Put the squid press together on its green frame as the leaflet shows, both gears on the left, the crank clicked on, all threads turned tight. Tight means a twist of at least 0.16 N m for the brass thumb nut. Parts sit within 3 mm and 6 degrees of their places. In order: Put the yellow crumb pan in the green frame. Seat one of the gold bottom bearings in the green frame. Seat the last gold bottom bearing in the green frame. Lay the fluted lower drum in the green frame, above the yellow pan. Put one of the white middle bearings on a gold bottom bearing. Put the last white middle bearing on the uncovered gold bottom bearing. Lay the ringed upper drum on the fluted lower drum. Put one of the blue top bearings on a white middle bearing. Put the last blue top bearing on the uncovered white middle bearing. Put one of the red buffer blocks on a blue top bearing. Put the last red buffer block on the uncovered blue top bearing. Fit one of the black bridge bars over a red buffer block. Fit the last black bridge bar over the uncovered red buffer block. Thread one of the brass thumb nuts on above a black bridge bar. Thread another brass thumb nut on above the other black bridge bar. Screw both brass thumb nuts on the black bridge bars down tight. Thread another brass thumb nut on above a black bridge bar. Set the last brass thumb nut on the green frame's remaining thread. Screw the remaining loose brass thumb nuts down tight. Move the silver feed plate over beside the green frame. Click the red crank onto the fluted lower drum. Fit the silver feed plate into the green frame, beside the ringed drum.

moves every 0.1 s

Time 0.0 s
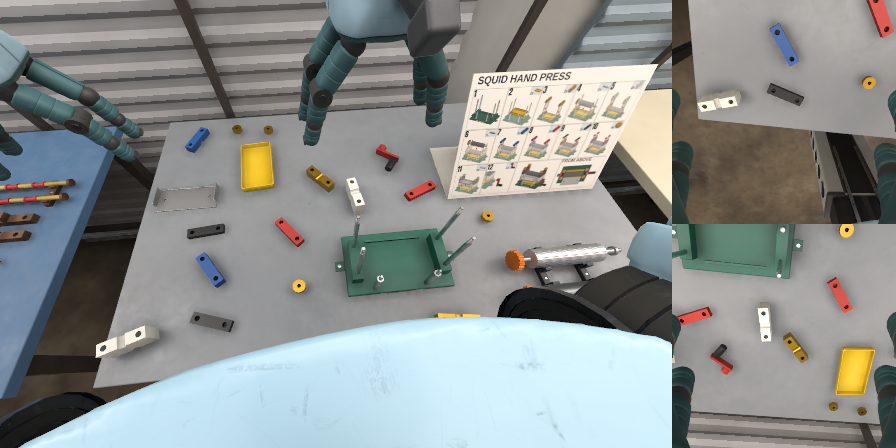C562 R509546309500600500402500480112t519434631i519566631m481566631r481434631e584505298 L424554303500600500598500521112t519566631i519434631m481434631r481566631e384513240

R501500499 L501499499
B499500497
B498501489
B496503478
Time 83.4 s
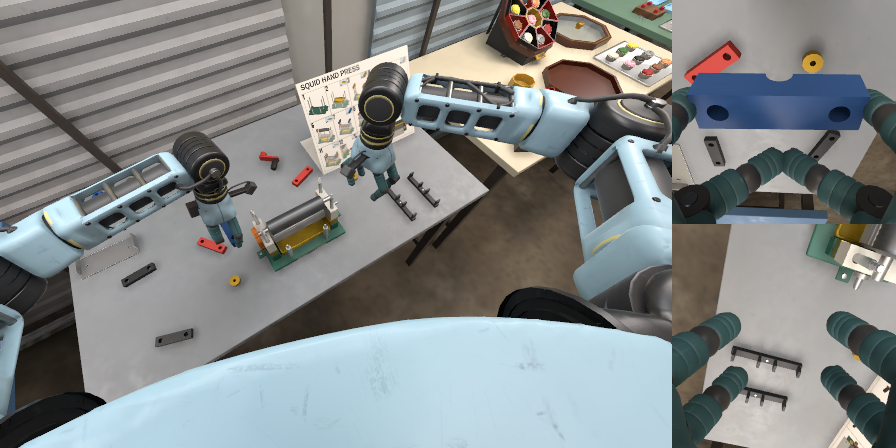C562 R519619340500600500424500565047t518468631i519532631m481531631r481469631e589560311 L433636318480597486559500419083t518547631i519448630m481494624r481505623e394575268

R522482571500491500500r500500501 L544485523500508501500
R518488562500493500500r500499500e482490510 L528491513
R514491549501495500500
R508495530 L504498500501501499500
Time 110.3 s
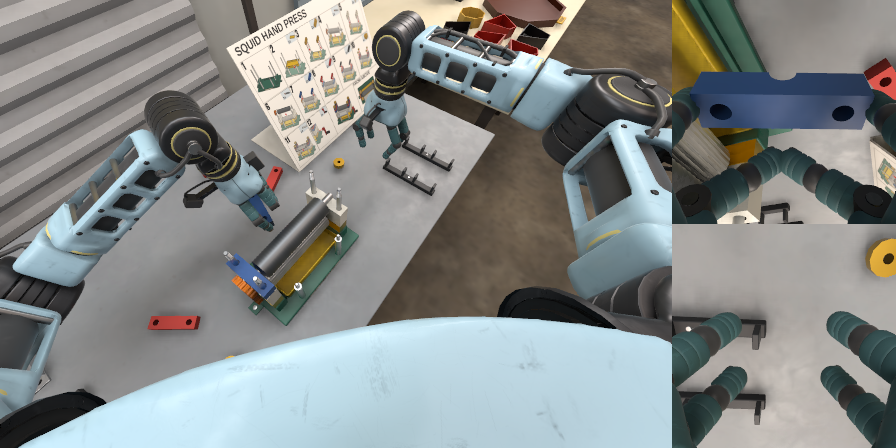C562 R526613365500600499418500557046t518469631i519532631m481531631r481469631e583557314 L464610322521597513447500585083t518548631i519449631m481494625r481504624e400586267

R500464498e499470501 L500464499e501469503
R500466499e498470501 L500465499e501469502
R500467499e498470501 L500466499e500469502
R500471499e498472501 L500471499e500471501
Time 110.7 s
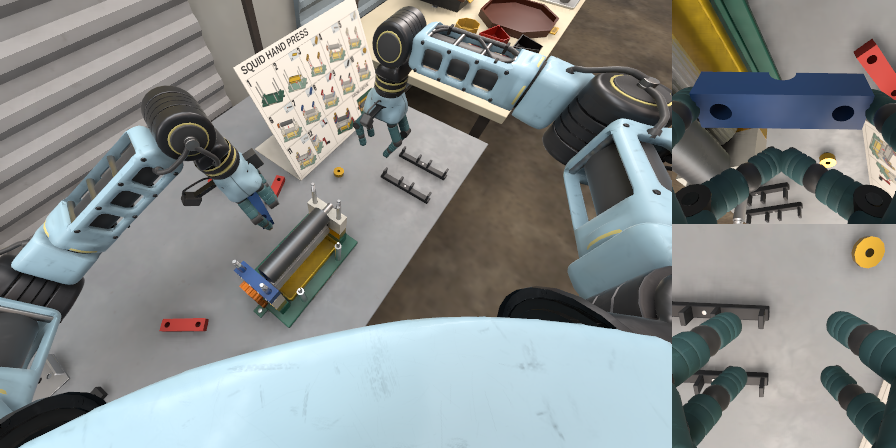C562 R526612366500600500418500557046t518469631i519532631m481531631r481469631e583555314 L464609322521597513447500585083t518548631i519449631m481494625r481504624e400584268

R500472499e498473501 L500472499e500472500
R500472499e498472501 L500472499e500472500
R500471499e498472501 L500471498e500472500
R500471499e498472501 L500471498e500472500
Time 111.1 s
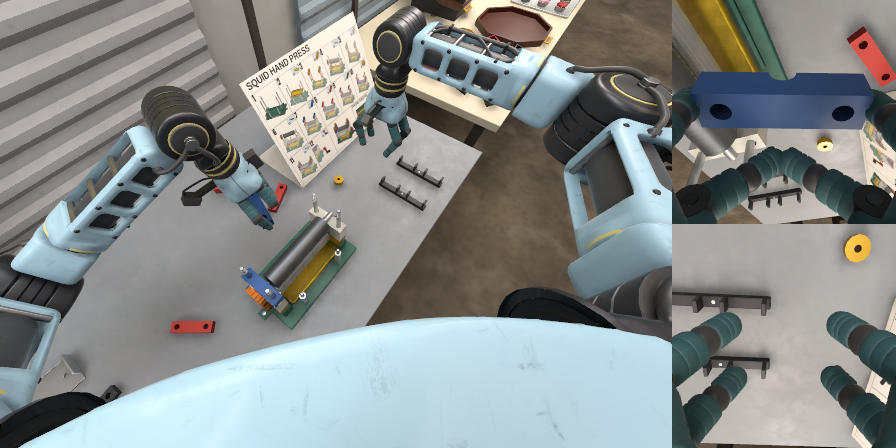C562 R526612366500600500418500557046t518469631i519532631m481531631r481469631e583555314 L464609322521597513447500585083t518548631i519449631m481494625r481504624e400584267

R500472498e498472501 L499472499e500472500
R500472498e498472501 L499472499e501472500
R500475498e498473501 L500475499i500550489m500516491e500473499
R500481499e498478501 L500481499e500477499
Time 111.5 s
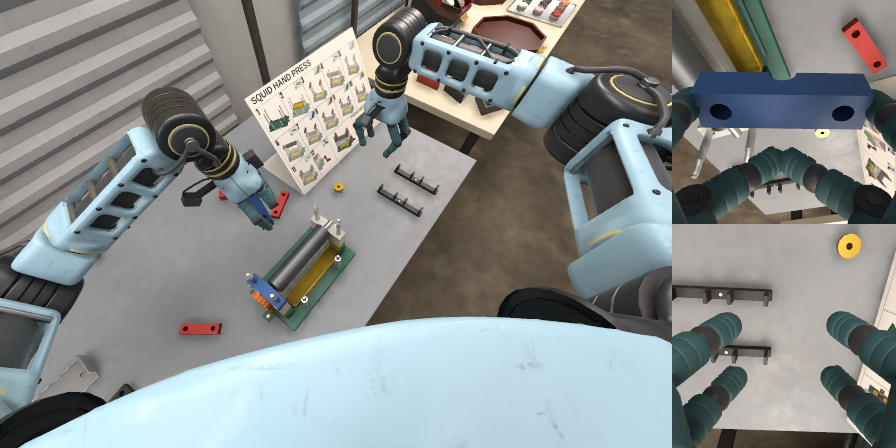C562 R526612365500600500418500557046t518469631i519532631m481531631r481469631e583556314 L464609322521597513447500585083t518548631i519449631m481494625r481504624e400585267

R500488499 L500489499e500486499
hold
hold
hold
hold
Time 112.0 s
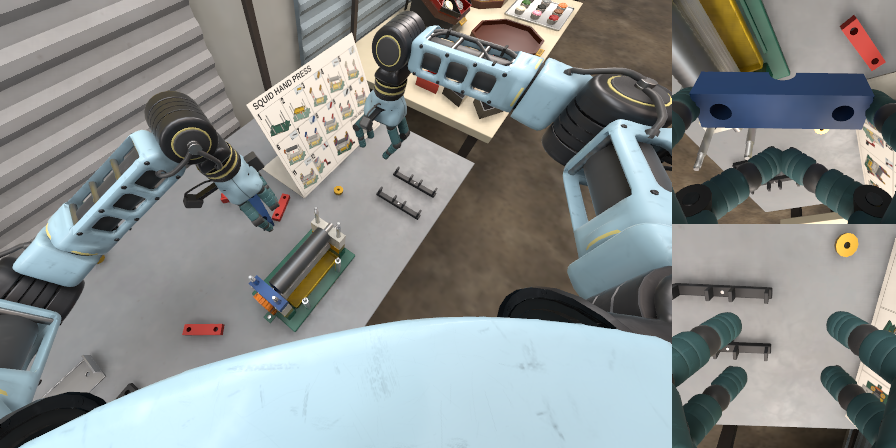C562 R526613366500600499418500557046t518469631i519532631m481531631r481469631e583556314 L464611322521597513447500585083t518548631i519449631m481494625r481504624e399585267

R500499498 B500500501
B501498509
B503496525
L500499499 B506493541
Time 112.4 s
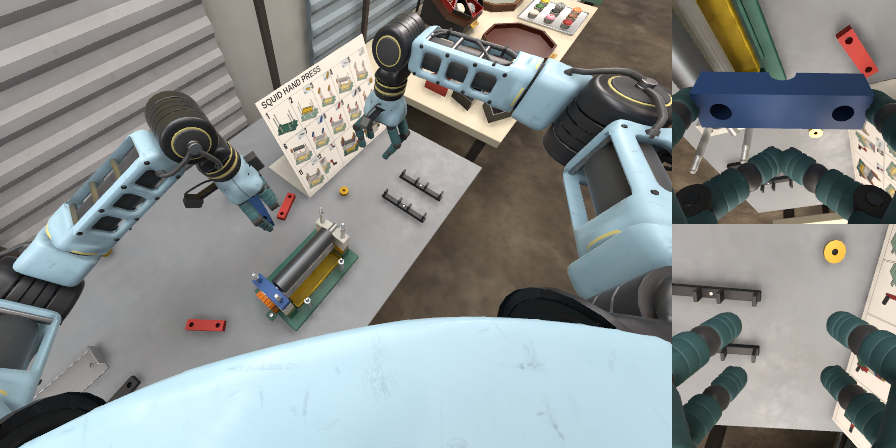C562 R526613366500600500418500557046t518469631i519532631m481531631r481469631e583556315 L464610322521597513447500585083t518548631i519449631m481494625r481504624e399585267

B508490554
B509489562
B509489565
B509489563
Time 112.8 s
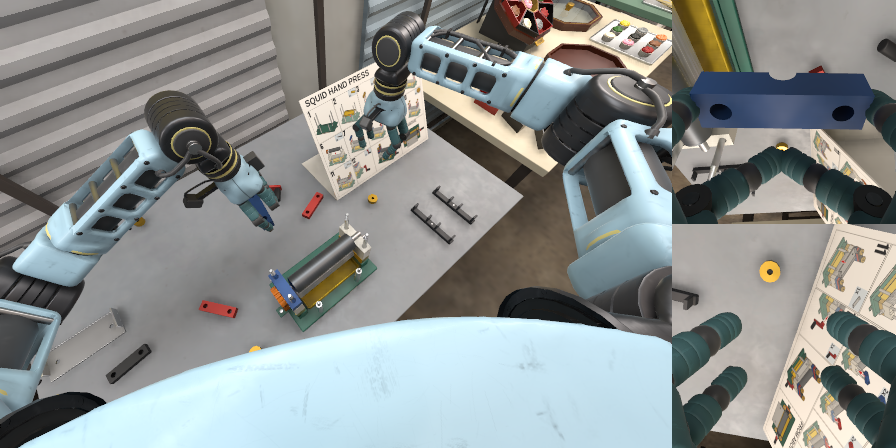C562 R526613365500600499418500557046t518469631i519532631m481531631r481469631e585556311 L464610322521597513447500585083t518548631i519449631m481494625r481504624e400585268

B508490556
B506492545
B504495529
B502498512
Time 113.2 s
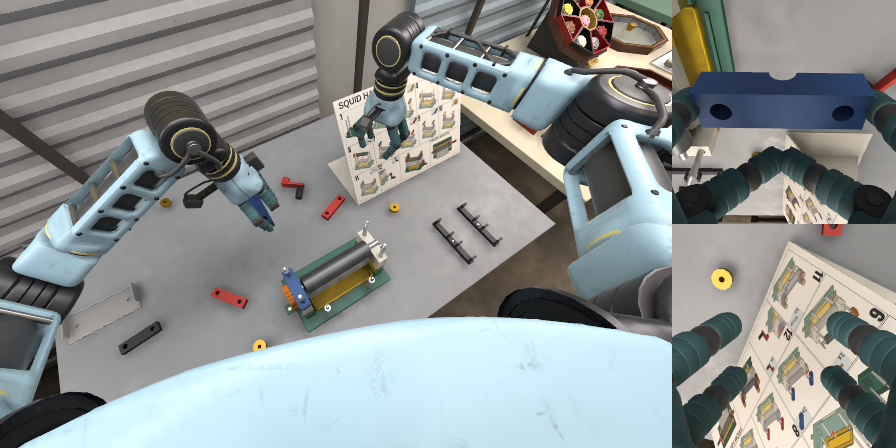C562 R526613365500600499418500557046t518469631i519532631m481531631r481469631e584556313 L464610321521597513447500585083t518548631i519449631m481494625r481504624e400585267

hold
hold
hold
hold
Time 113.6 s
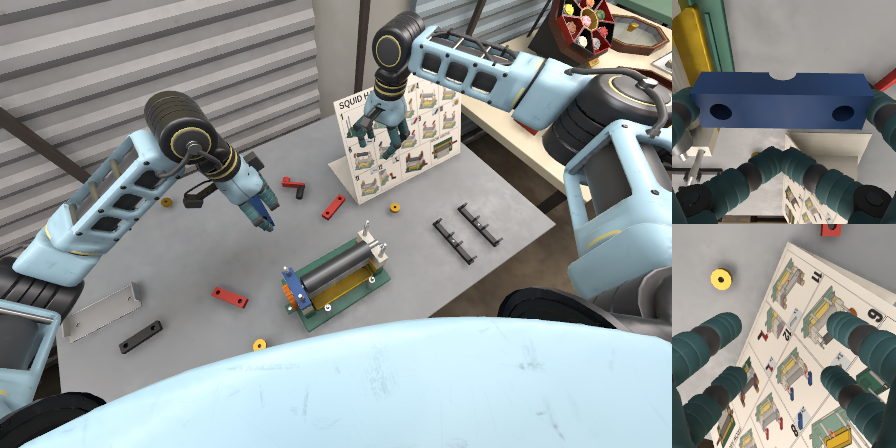C562 R526613365500600500418500557046t518469631i519532631m481531631r481469631e583556314 L464610322521597513447500585083t518548631i519449631m481494625r481504624e399585267

hold
L512500498
L525500496
L544500495
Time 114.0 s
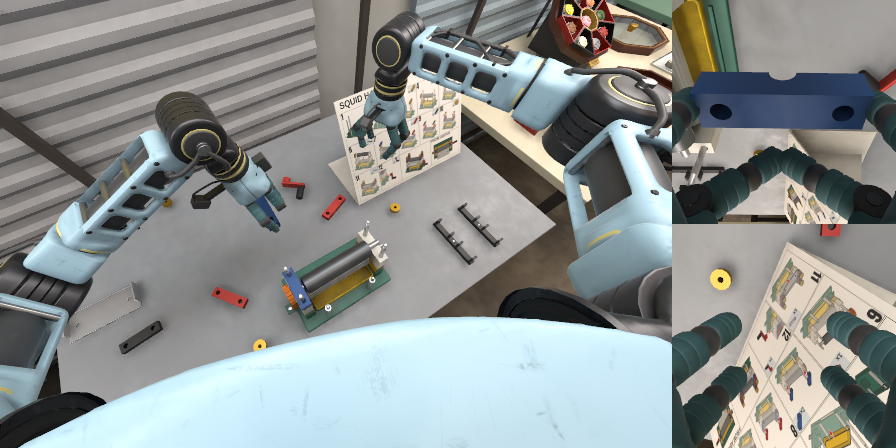C562 R526613365500600499418500557046t518469631i519532631m481531631r481469631e583556314 L469611321521597513447500585083t518548631i519449631m481494625r481504624e402585268

L559499494
L571498493
L577497492e553496533
L580497492e555490532
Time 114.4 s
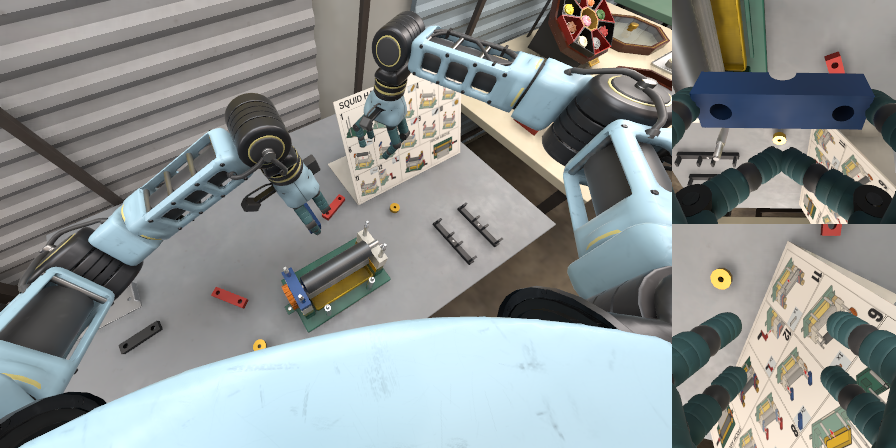C562 R526613365500600499418500557046t518469631i519532631m481531631r481469631e583556314 L488610320521597512447501585083t518548631i519449631m481494625r481504624e415586278

L580499491e558489528
L578504491
L573509491
L561511493
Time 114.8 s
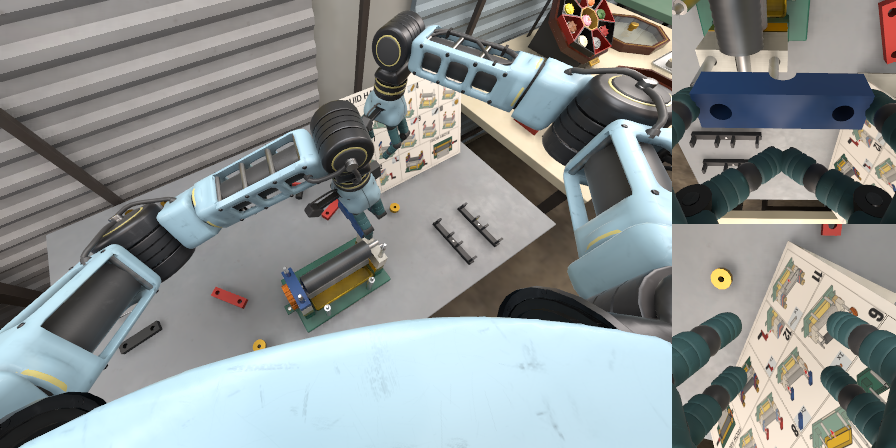C562 R526613365500600499418500557046t518469631i519532631m481531631r481469631e583556314 L516612318520597512447500585083t518548631i519449631m481494625r481504624e434583285

L546511494
L528508495
hold
L504502498501500499500
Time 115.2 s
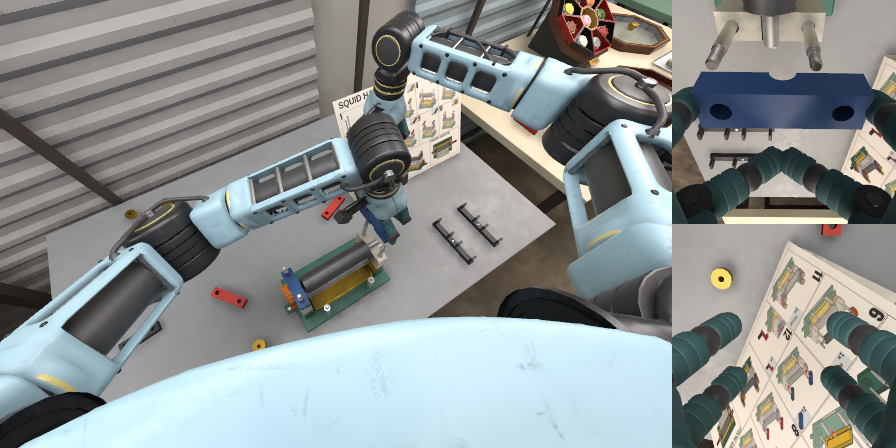C562 R526613365500600499418500557046t518469631i519532631m481531631r481469631e582556314 L525615317520597512447500585083t518548631i519449631m481494625r481504624e444582286

hold
hold
hold
L498501492
L497504487
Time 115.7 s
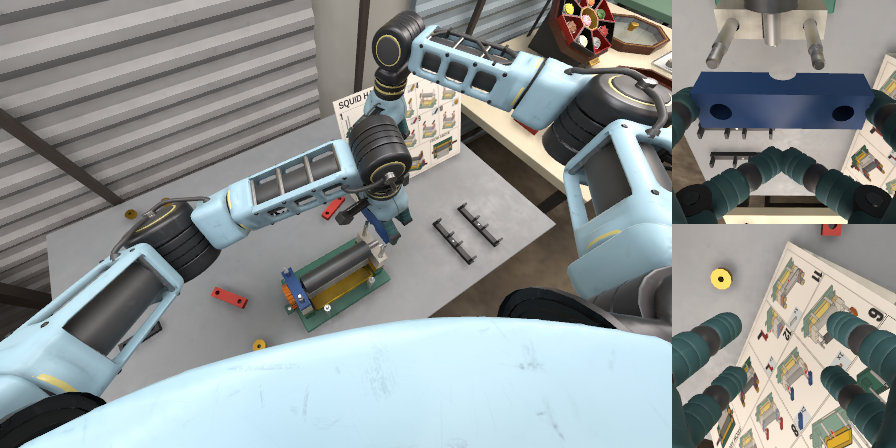C562 R526613365500600499418500557046t518469631i519532631m481531631r481469631e583556314 L525615316521597513447500585083t518548631i519449631m481494625r481504624e444583286

L496508487
L497511491
L498514495
L499515497499500500500i499549489
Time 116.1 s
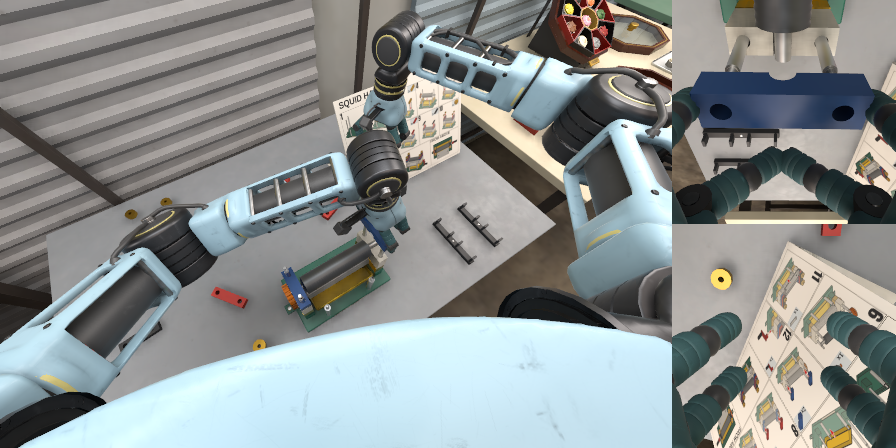C562 R526613365500600500418500557046t518469631i519532631m481531631r481469631e583556314 L525618313521597513447500585083t518548631i519449631m481494625r481504624e443585285

L499517498
L499519499
L499525499
L499530499
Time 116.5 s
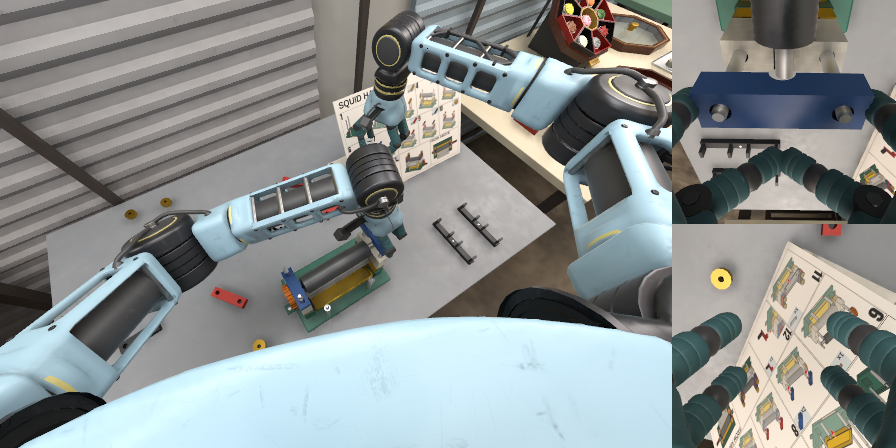C562 R526613365500600499418500557046t518469631i519532631m481531631r481469631e583556314 L525625313521597512447501585083t518548631i519449631m481494625r481504624e442587283

L499529498
L499524498
L499514498
hold
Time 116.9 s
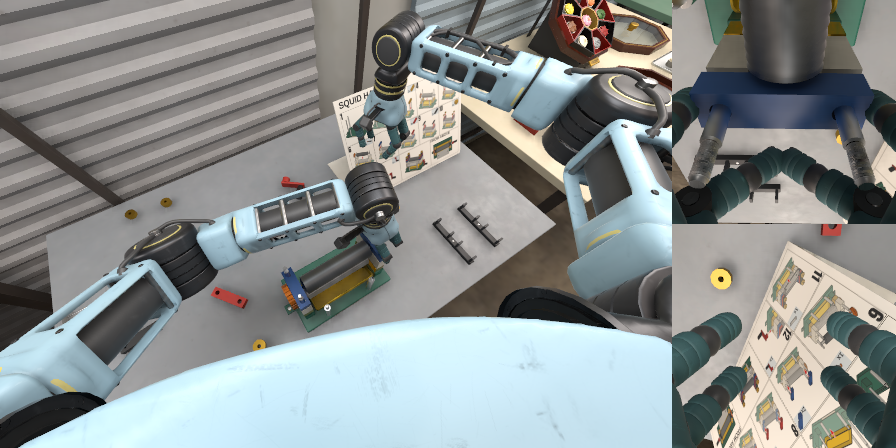C562 R526613365500600500418500557046t518469631i519532631m481531631r481469631e583556314 L525633313521597512447501585083t518548631i519449631m481494625r481504624e441590282

hold
hold
hold
L499500498t500484500i499526499m500508496r500492496
Lt501500500i500499500m500501500r500501500
